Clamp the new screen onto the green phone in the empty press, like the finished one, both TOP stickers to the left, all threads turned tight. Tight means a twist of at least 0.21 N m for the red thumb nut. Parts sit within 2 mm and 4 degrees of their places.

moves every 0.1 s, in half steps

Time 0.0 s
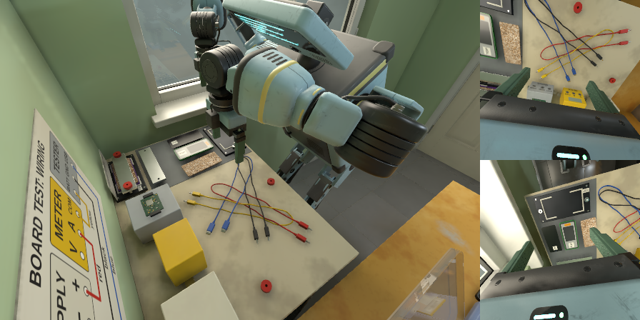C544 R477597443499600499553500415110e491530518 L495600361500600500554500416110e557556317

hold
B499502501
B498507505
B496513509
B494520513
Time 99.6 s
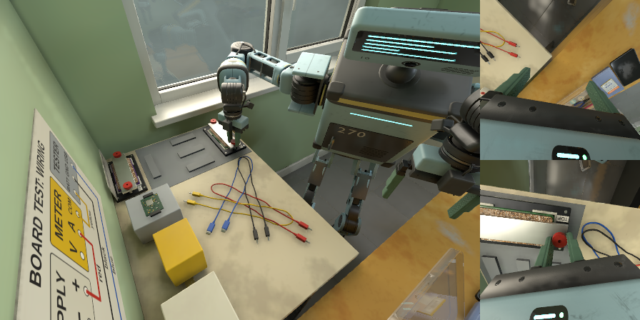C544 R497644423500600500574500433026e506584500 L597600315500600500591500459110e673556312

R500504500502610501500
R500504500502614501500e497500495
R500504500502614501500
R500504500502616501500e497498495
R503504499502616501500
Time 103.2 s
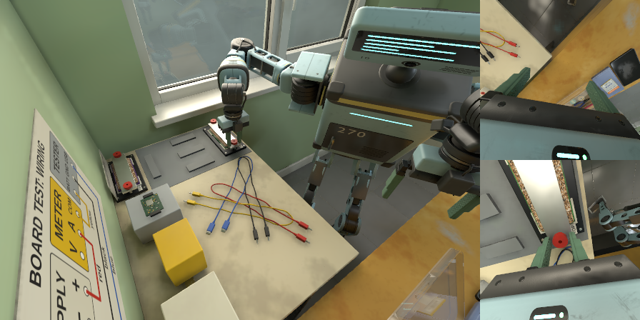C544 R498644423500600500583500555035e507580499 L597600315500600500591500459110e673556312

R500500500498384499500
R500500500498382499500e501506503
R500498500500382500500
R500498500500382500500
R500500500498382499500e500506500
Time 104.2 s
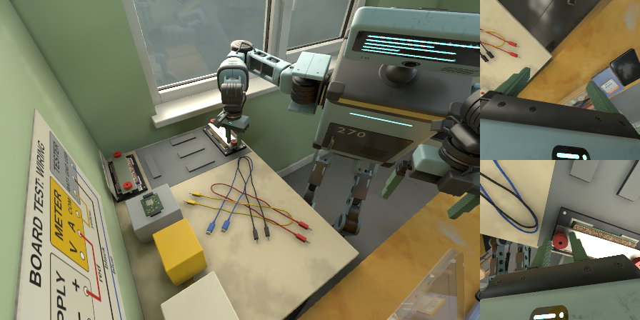C544 R498644423500600500406500534035e506583499 L597600315500600500591500459110e673556312

R500500500499382497500e499504502
R500500500500382500500
R500500500498382499500e500506500
R500500500498382499500
R500500500498382499500e500504500
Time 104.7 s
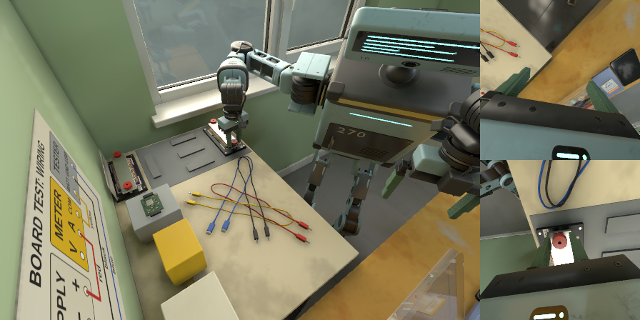C544 R498644423500600500427500431035e506583500 L597600315500600500591500459110e673556312

R500500500500382500500
R500500500500382500500e499504502
R500500500498382499500
R500500500498382499500e501506498
R500500500500382500500
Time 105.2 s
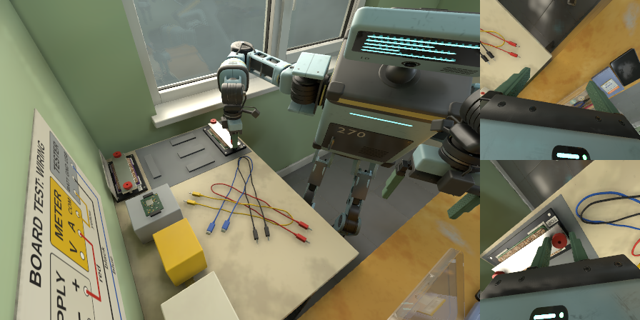C544 R498644423500600500529500404035e506584500 L597600315500600500591500459110e673556312

R500500500500382500500
R500500500500382500500e500504500
R500500500498388499500
R500500500499426497500
hold
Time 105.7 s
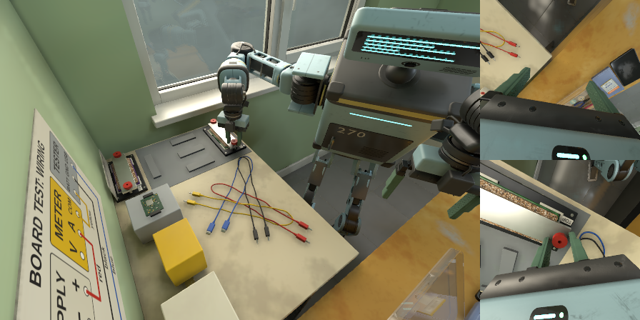C544 R498644423500600499595500470035e507584500 L597600315500600500591500459110e673556312

R500500500500496500500
hold
R500500500500500500481
hold
hold
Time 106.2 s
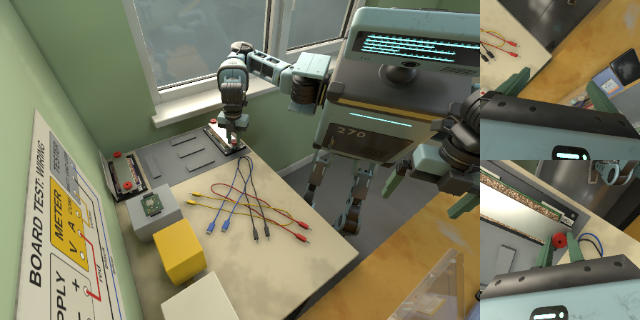C544 R498644423500600500596500472027e507584500 L597600315500600500591500459110e673556312

hold
R500500500502506501500
R500500500502544501500e497504497
R500500500502590501500
R500500500502614501500e499502502
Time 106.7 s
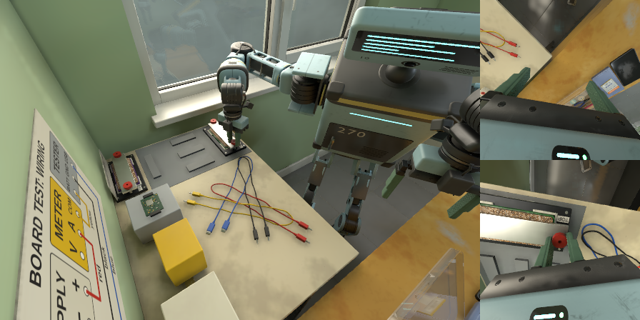C544 R497644423500600500581500442026e506584500 L597599315500600500591500459110e673556312

R500500500502618501500
R500500500502618501500
R501500498502618501500e498498499
R501500498504618501500
R501500498504618501500e495500496
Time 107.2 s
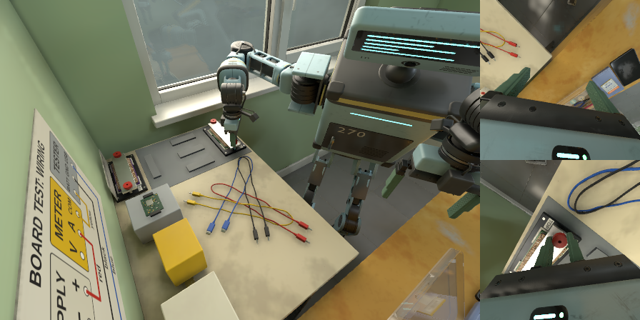C544 R497644423500600500485500401026e507584500 L597599316500600500591500459110e673556312

R501500498502618501500
R501500498502618501500e498500499
R501500496502618501500
R501500496502618501500
R501500496502618501500e497500497
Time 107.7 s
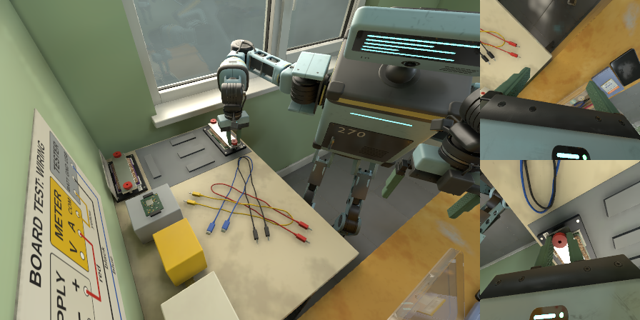C544 R498644424500600500405500470026e507582500 L597599316500600500591500459110e673556312

R501500496500618500500
R499500496500618500500e499500497
R499500496500618500500
R499500496500616500500e499502497
R499500496502618501500
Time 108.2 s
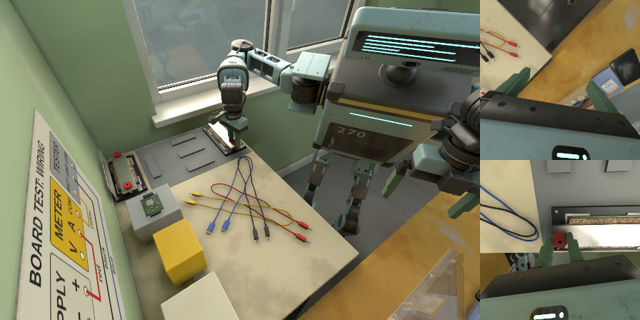C544 R498644423501600500438501579026e507582500 L597599315500600500591500459110e673556312

R497500495502618501500
R497500497502618501500e497498495
R497500497501618503500
R497500497501618503500e499498497
R497500497502618501500
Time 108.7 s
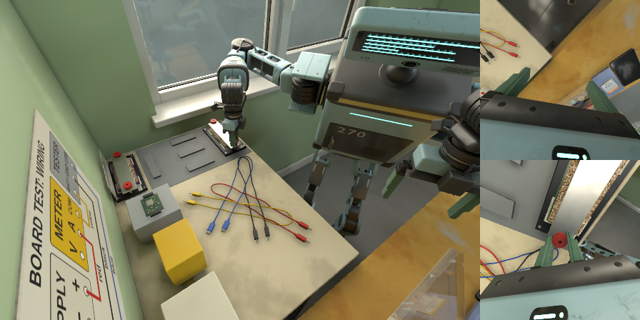C544 R498644423501600499543501590026e507581500 L597599315500600500591500459110e673556312

R496500499502618501500e497502495
R498500499504618501500
R498500499504612501500
R498500499502574501500e497500497
R498500499500528500500
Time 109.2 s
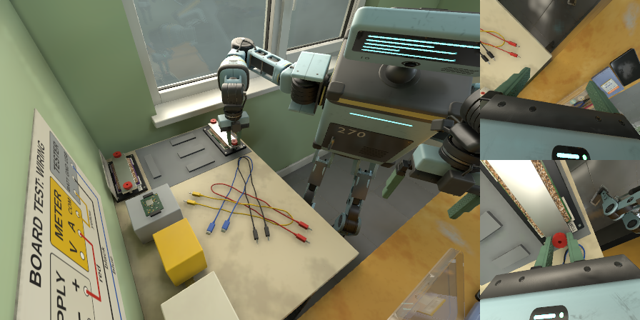C544 R498644423500600499596500526026e507580500 L597599315500600500591500459110e673556312

hold
hold
R498500499500500500510
R498500499500500500509
hold
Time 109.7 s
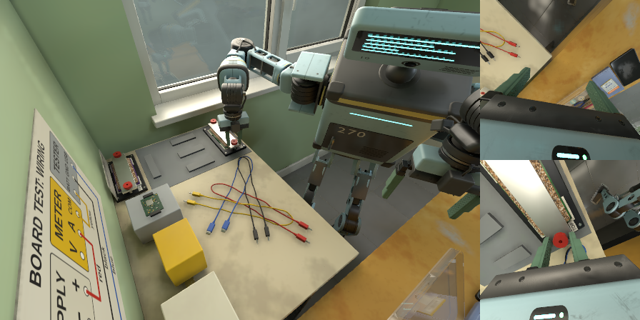C544 R497644423500600499597500524035e507581500 L597600315500600500591500459110e673556312

hold
R502500501500478500500
R502500501500432500500
R500500500500396500500e499506502
R500500500500384500500
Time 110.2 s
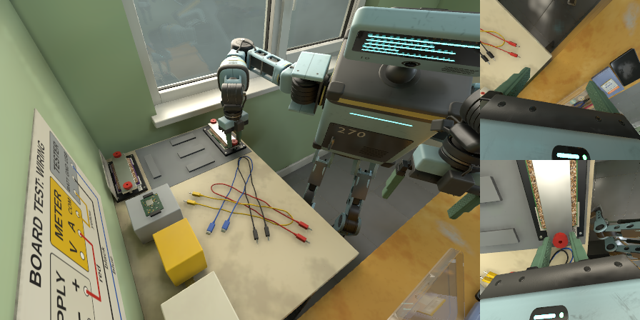C544 R498644423500600500570500571035e507581500 L597600315500600500591500459110e673556312

R500500500498382499500
R500500500499382497500e499504497
R500500500500382500500
R500500500498382499500e499506497
R500500500498382499500
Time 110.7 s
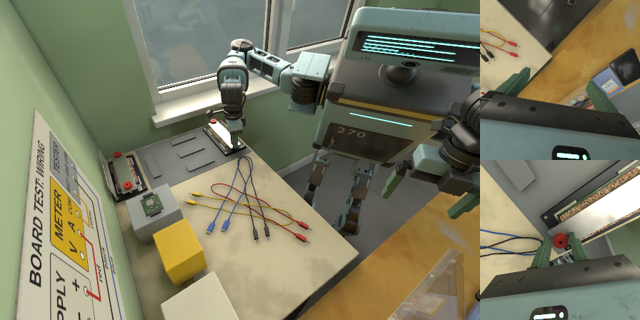C544 R498644423501600500468501595035e507582500 L597600315500600500591500459110e673556312

R500500500498382499500e499506497
R500500500498382499500
R500500500498382499500e500504500
R500500500498382499500
R500500500498382499500e499506502
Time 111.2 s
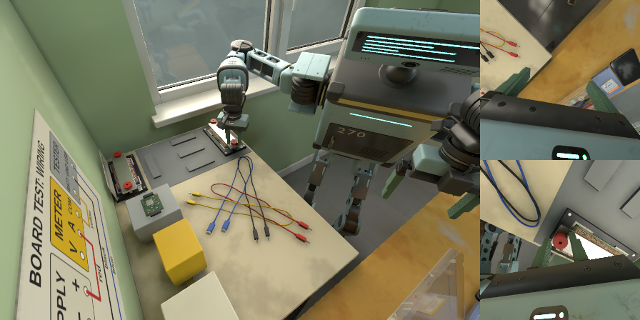C544 R498644423501600500403501524035e506582500 L597600315500600500591500459110e673556312

R500500500500382500500
R500500500500382500500
R500500500498382499500e501504503
R500500500498382499500
R500500500498382499500e500506500
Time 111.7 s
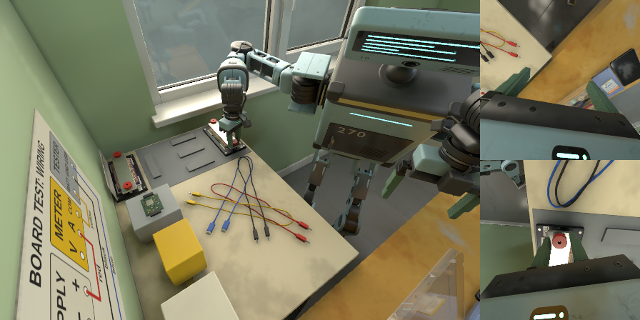C544 R498644423500600500435500424035e506583499 L597600315500600500591500459110e673556312

R500500500498382499500
R500500500498382499500e501504498
R500500500500382500500
R500500500500382500500e499504502
R500500500498382499500
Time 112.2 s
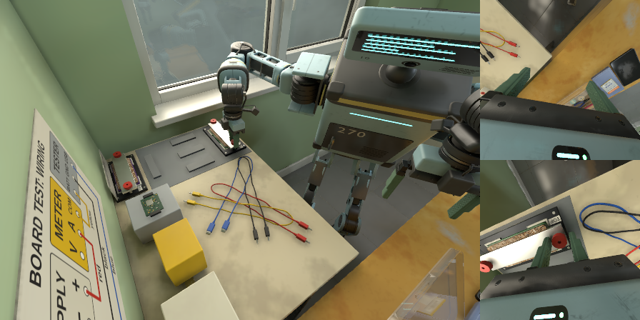C544 R498644423500600500549500413035e506584500 L597600315500600500591500459110e673556312

R500500500498382499500e502502501
R500500500500382500500
R500500500500404500500e499504497
R500500500500450500500
hold
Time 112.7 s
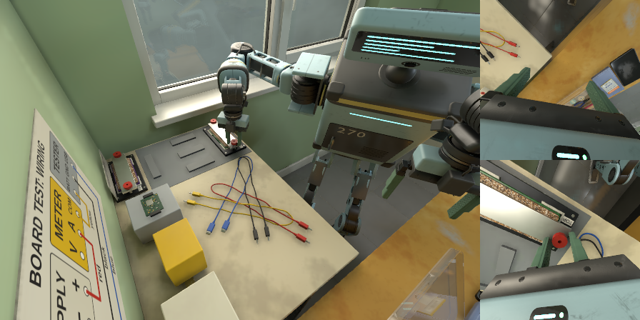C544 R498644423500600500596500473035e506585500 L597600315500600500591500459110e673556312

hold
R500500500500502500481
hold
hold
hold
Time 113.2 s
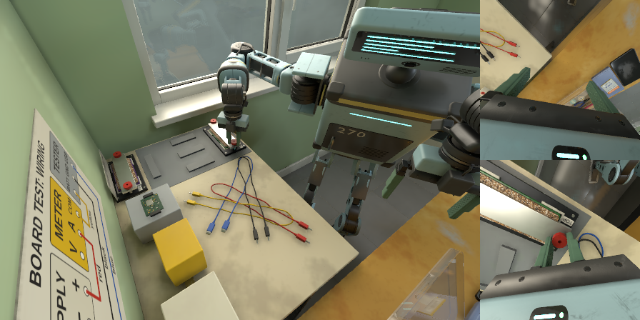C544 R497644423500600500596500472026e506585500 L597600315500600500591500459110e673556312

R500500500500504500500
R500500500500544500500
R500500500502590501500e497500497
R500500500502612501500
R500500500502618501500e498500499
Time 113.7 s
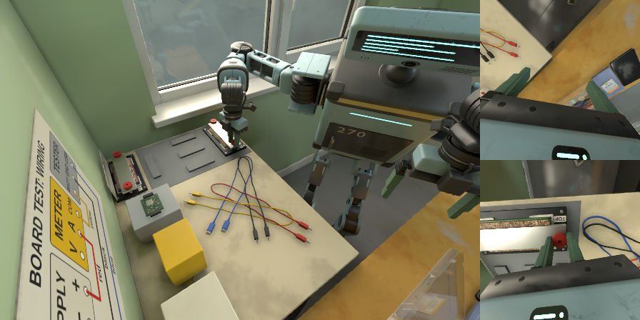C544 R497644423500600500558500419026e506584500 L597600315500600500591500459110e673556312

R500500500502618501500
R502500501502618501500e499500497
R503500499502618501500
R503500499502618501500
R503500499503618499500e497500497
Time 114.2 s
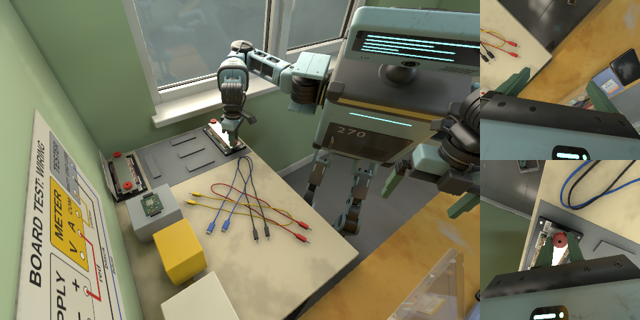C544 R497644423500600500463500407026e507583500 L597600316500600500591500459110e673556312

R501500498503618499500
R501500496503618499500e495500496
R501500496503618499500
R501500496502618501500e497500497
R501500496502618501500
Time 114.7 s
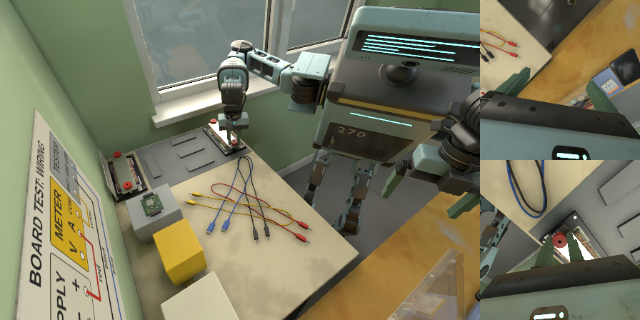C544 R498645424500600500400500502026e507583500 L597600315500600500591500459110e673556312

R499500496500618500500e499500497
R499500496500618500500
R499500496500618500500e500500500
R497500495502618501500
R497500495502618501500e497500497
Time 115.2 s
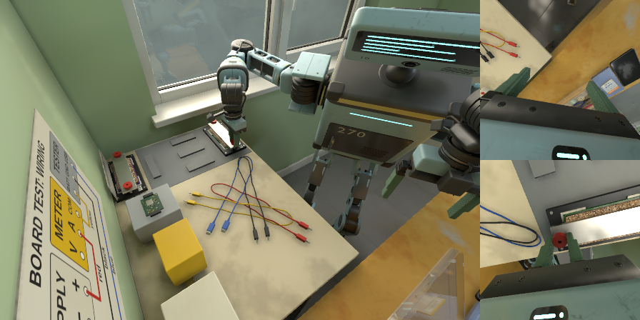C544 R498645423501600500457501590026e507582500 L597600315500600500591500459110e673556312

R497500497501618503500
R497500497501618503500e499498497
R497500497502618501500
R497500497502618501500e497498497
R496500499504618501500
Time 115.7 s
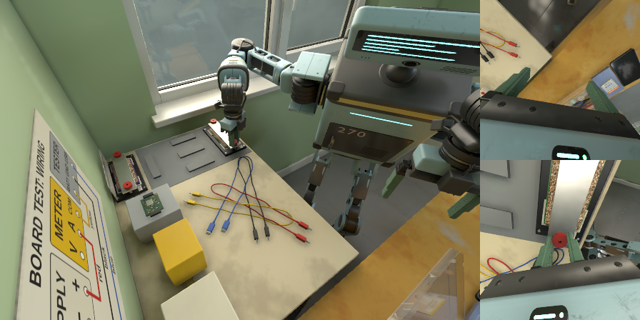C544 R498645423501600499552501585026e507581500 L597599315500600500591500459110e673556312

R496500499504618501500e496502499
R498500499502614501500
R498500499502574501500
R498500499502528501500
hold
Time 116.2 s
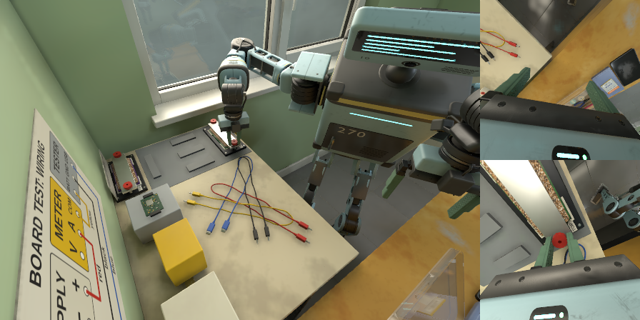C544 R498645423500600499597500524026e507581500 L597600315500600500591500459110e673556312

hold
R498500499500500500510
R498500499500500500509
R500500500503494499500
R502500501500454500500
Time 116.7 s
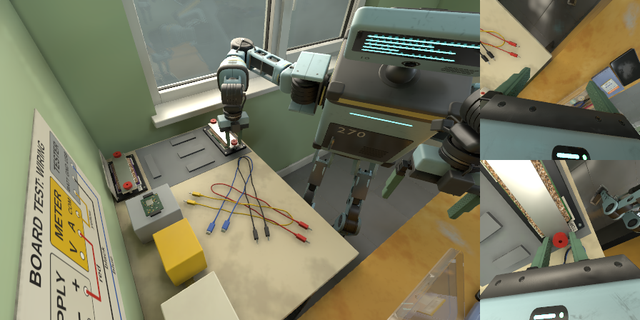C544 R497645423500600500596500529035e507581499 L597600315500600500591500459110e673556312

R500500500498410499500e501504503
R499500502500388500500
R500500500500382500500e498506499
R500500500498382499500
R500500500498382499500e500508500
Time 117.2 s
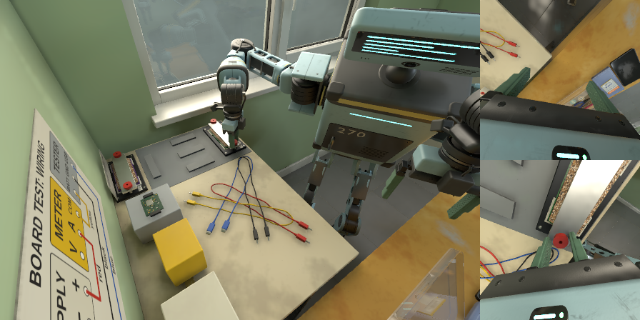C544 R498645423501600500522500598035e507581500 L597600315500600500591500459110e673556312

R500500500498382499500
R500500500498382499500
R500500500500382500500e498504499
R500500500498382499500
R500500500498382499500
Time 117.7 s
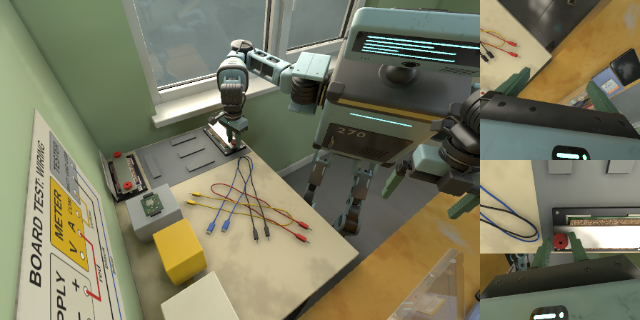C544 R498645423501600500430501571035e506582500 L597600315500600500591500459110e673556312

R500500500498382499500e499504502
R500500500498382499500
R500500500498382499500e499506497
R500500500500382500500
R500500500498382499500e500502500
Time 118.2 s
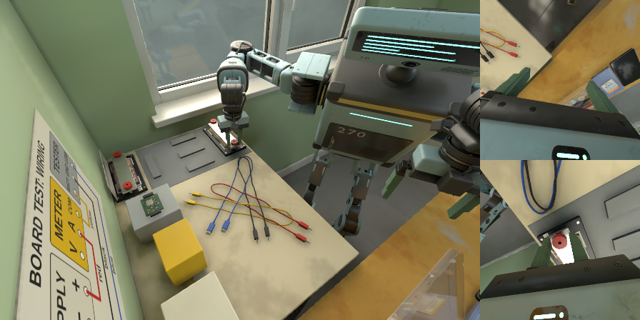C544 R498645423501600500405501469035e506583499 L597600315500600500591500459110e673556312

R500500500498382499500
R500500500498382499500e500506500
R500500500500382500500
R500500500498382499500e501504503
R500500500498382499500
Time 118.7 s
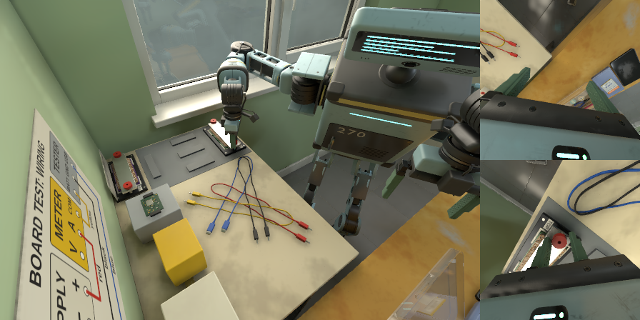C544 R498645423500600500496500400035e506584500 L597600315500600500591500459110e673556312

R500500500498382499500e501504503
R500500500500382500500
R500500500500382500500e498504499
R500500500498382499500
R500500500498388499500e501506498
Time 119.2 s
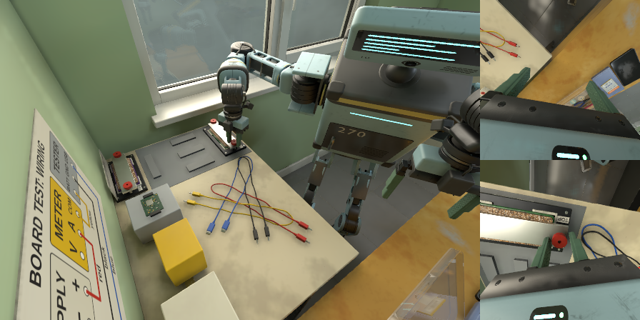C544 R498645423500600500582500443035e506584500 L597599315500600500591500459110e673556312

R500500500500426500500
R500500500500472500500
R500500500
hold
R500500500500500500481
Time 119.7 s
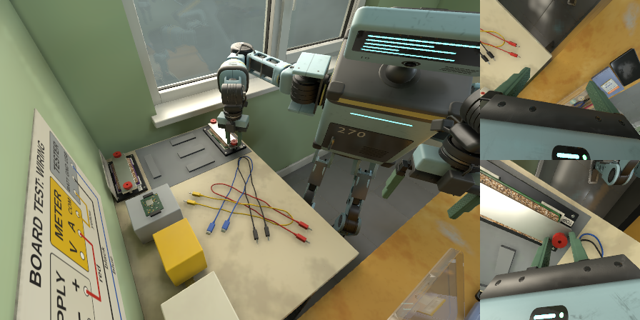C544 R498645423500600500596500472033e506585500 L597600315500600500591500459110e673556312

hold
hold
hold
R500500500500506500500
R500500500500546500500
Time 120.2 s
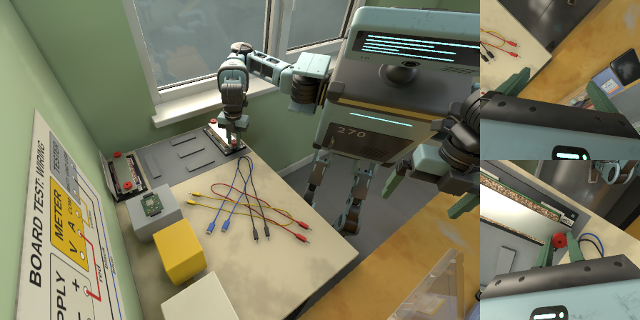C544 R497645423500600500594500467026e506585500 L597600315500600500591500459110e673556312

R500500500502590501500
R500500500502612501500e497500495
R500500500502618501500
R500500500502618501500e497500495
R500500500502618501500
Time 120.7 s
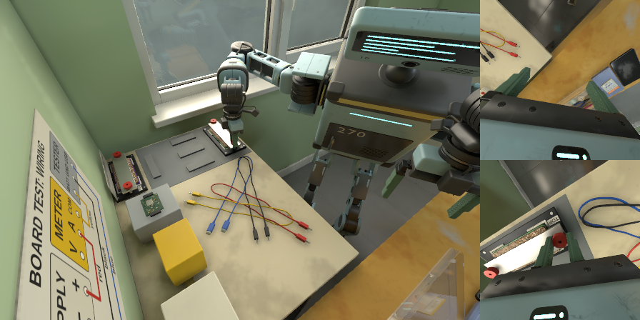C544 R497645423500600500518500402026e507584500 L597599315500600500591500459110e673556312

R503500499502618501500e497498495
R503500499502618501500
R501500498503618499500e495504494
R501500498503618499500
R501500496503618499500
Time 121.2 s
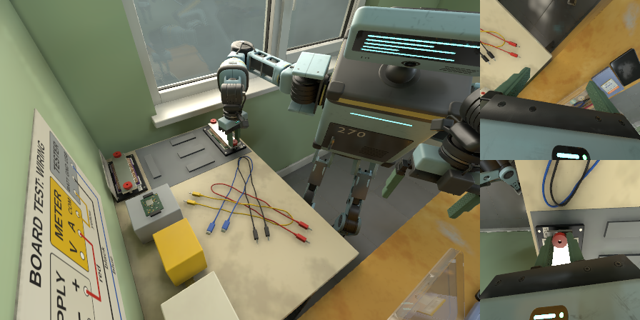C544 R497645424500600500420500440026e507583500 L597599316500600500591500459110e673556312

R501500496503618499500e495500494
R501500496502618501500
R501500496502618501500e497500497
R499500496502618501500
R499500496500618500500e499500497
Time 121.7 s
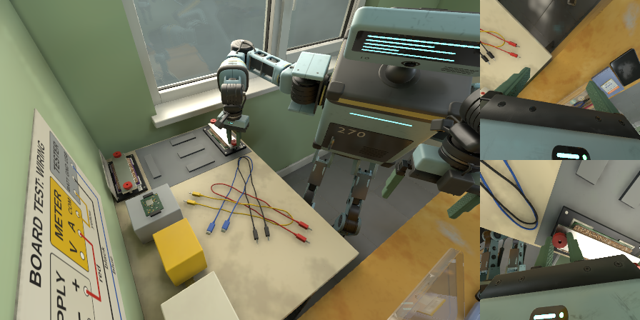C544 R498645424501600500411501545026e507582500 L597599316500600500591500459110e673556312

R499500496500616500500
R499500496502618501500e498500499
R497500495502618501500
R497500497501618503500e499498497
R497500497501618503500
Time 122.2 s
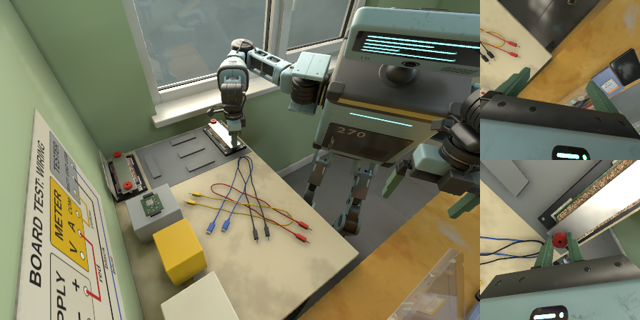C544 R498645423501600499489501599026e507582500 L597599315500600500591500459110e673556312

R497500497502618501500e498500499
R497500497502618501500
R496500499504618501500e496502499
R498500499504618501500
R498500499502614501500
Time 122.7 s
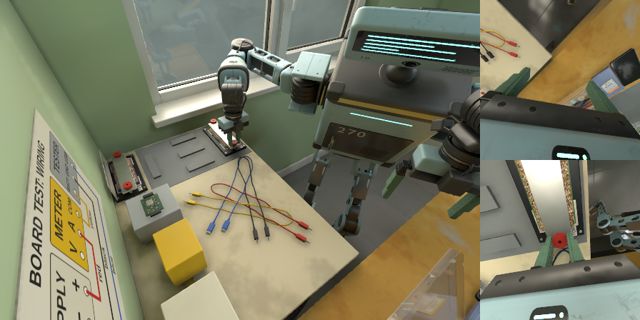C544 R498645423500600499589500545026e507581500 L597600315500600500591500459110e673556312

R498500499502574501500
R498500499502528501500
hold
hold
R498500499500500500510
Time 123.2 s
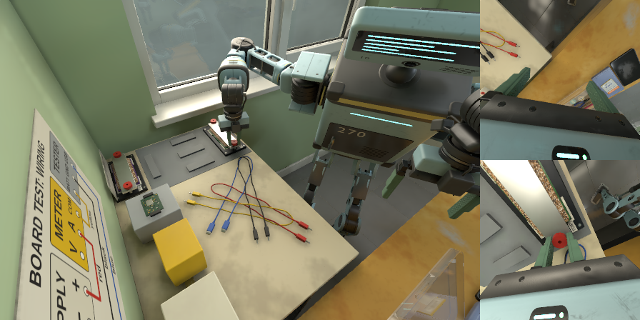C544 R498645423500600499597500524026e507580500 L597600315500600500591500459110e673556312

R498500499500500500509
hold
hold
R502500501500494500500
R502500501500458500500e499508497
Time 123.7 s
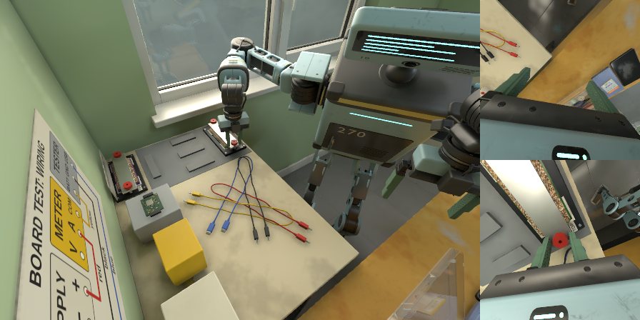C544 R497645423500600499597500525035e507580500 L597600315500600500591500459110e673556312

R500500500500416500500
R500500500500396500500
R500500500501394498500e498502499
R500500500499392497500
R500500500498392499500e500508500
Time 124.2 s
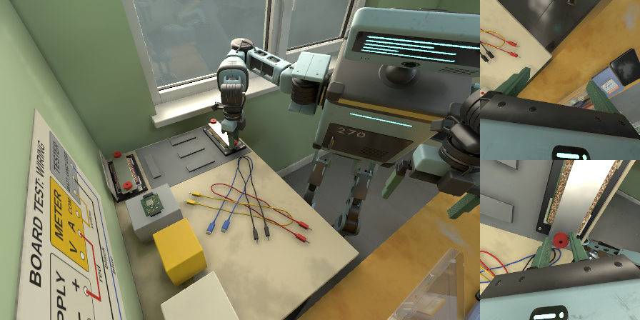C544 R498645423501600500540500592035e507581499 L597600315500600500591500459110e673556312

R499500502497392501500
R500500500498392499500e499504497
R500500500500392500500
R500500500500390500500e497506497
R500500500498392499500
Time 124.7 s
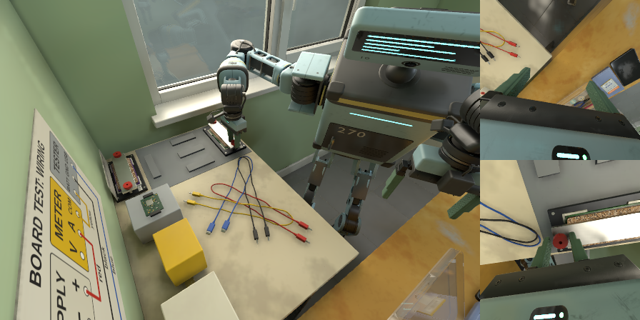C544 R498645423501600500435500576035e506582499 L597600315500600500591500459110e673556312

R500500500498392499500
R500500500498392499500e500504500
R500500500498392499500
R500500500498392499500e500506500
R500500500500392500500
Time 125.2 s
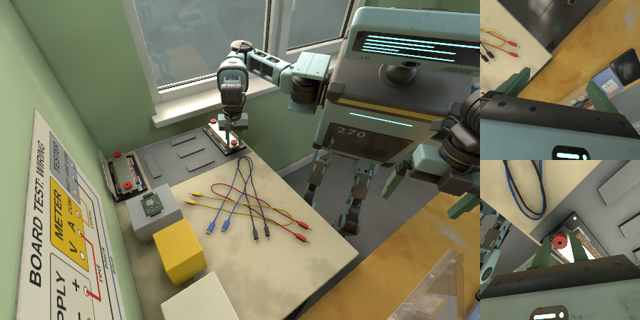C544 R498645423501600500401501485035e506583500 L597600315500600500591500459110e673556312

R500500500500392500500
R500500500500396500500e499502502
R500500500498432499500
R500500500498474499500
hold
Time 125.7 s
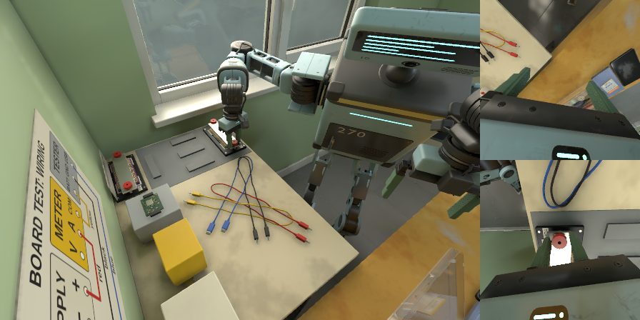C544 R498645423500600500428500430035e506583500 L597600315500600500591500459110e673556312

hold
R500500500502500501481
hold
hold
hold
